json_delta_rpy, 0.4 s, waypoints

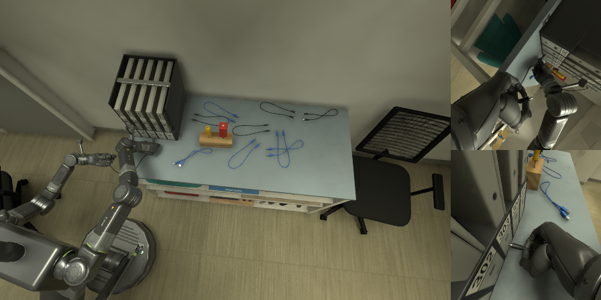R 720 -145 8, 43 19 -88, 16 -98 -13, 0, tips 17 37 106, 19 51 108, 6 46 63, -10 42 56, -22 42 51. L 550 -1 101, 13 -86 49, -42 40 82, 0, tips 15 -35 106, 19 -55 107, 7 -45 63, -10 -43 56, -22 -42 51. Base. Camera 336 -721 1354, 34 11 -93, 32 -95 1

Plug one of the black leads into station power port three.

{"right": {"position": {"x": 3.2, "y": 3.1, "z": 6.7}, "thumb": {"thumb_x": 1.4, "thumb_y": 11.7, "thumb_z": -6.0}, "index": {"index_x": 2.6, "index_y": -11.1, "index_z": -7.1}, "middle": {"middle_x": 0.0, "middle_y": -0.8, "middle_z": 0.6}, "ring": {"ring_x": -0.2, "ring_y": 0.2, "ring_z": 0.0}, "little": {"little_x": 0.4, "little_y": 0.0, "little_z": -0.1}}, "left": {"position": {"x": 0.2, "y": 0.2, "z": -0.1}, "thumb": {"thumb_x": 0.4, "thumb_y": -3.3, "thumb_z": -1.3}, "index": {"index_x": 1.0, "index_y": 5.9, "index_z": -3.7}, "middle": {"middle_x": 0.0, "middle_y": 0.0, "middle_z": -0.1}, "ring": {"ring_x": -0.1, "ring_y": -0.2, "ring_z": -0.4}, "little": {"little_x": 0.4, "little_y": 0.0, "little_z": 0.1}}, "base": {"forward": 0.1, "left": -0.1, "turn_left": 0.0}}
